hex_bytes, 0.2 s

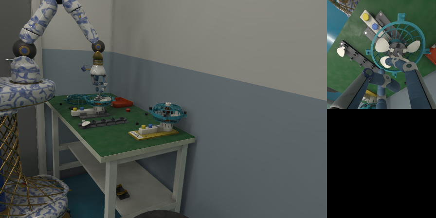R -365 337 1502, 0 100 1, 64 -1 77, 29, tips 0 29 102, 17 9 146, -17 10 147. Base. Camera 509, 2 27 96, 100 -9 0

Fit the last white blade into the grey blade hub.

70B6BF82A7FD7FECC9CBC800800800800800800800800800800800800
